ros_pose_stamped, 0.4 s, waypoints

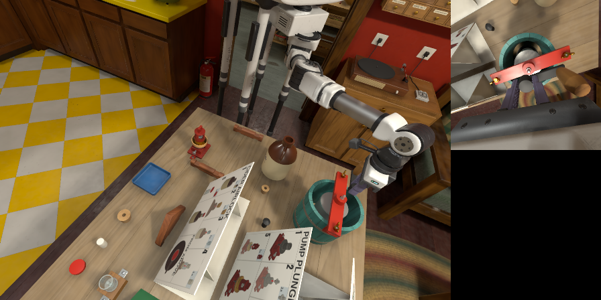R 856 -255 1069, -1 0 -100, -47 88 0, 27. Base. Camera 929 -823 1613, -51 38 -77, 47 87 11
pose: {position: {x: 0.8558, y: -0.2547, z: 1.0688}, orientation: {x: 0.244, y: -0.970, z: 0.000, w: 0.003}}
gripper: {position: 0.0271}
base: {forward: 0.0000, left: 0.0000, turn_left: 0.000}

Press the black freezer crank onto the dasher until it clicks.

pose: {position: {x: 0.8541, y: -0.2478, z: 1.0622}, orientation: {x: 0.244, y: -0.970, z: -0.001, w: 0.003}}
gripper: {position: 0.0005}
base: {forward: 0.0007, left: 0.0004, turn_left: 0.000}
